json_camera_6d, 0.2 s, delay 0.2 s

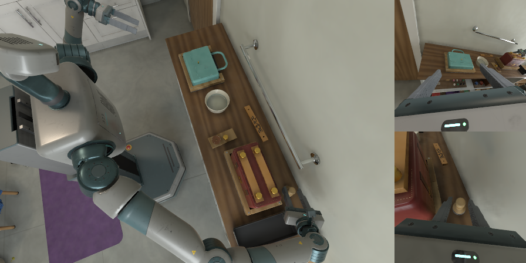R 418 263 889, 13 -44 89, 99 10 -10, 50. L -302 -512 982, 89 23 39, 14 68 -72, 122. Base. Camera 1015, -6 -34 -94
{"right": {"position": [0.418, 0.263, 0.889], "rotation": [0.044, -0.893, -0.448, 0.990, 0.099, -0.099], "gripper": 0.050}, "left": {"position": [-0.302, -0.512, 0.982], "rotation": [0.431, -0.695, -0.575, 0.139, 0.681, -0.719], "gripper": 0.122}, "base": [0.000, 0.000, 0.000]}

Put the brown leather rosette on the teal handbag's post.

{"right": {"position": [0.392, 0.305, 0.795], "rotation": [0.059, -0.894, -0.444, 0.988, 0.116, -0.102], "gripper": 0.053}, "left": {"position": [-0.210, -0.463, 1.017], "rotation": [0.488, -0.762, -0.426, 0.093, 0.531, -0.842], "gripper": 0.115}, "base": [0.000, 0.000, 0.000]}
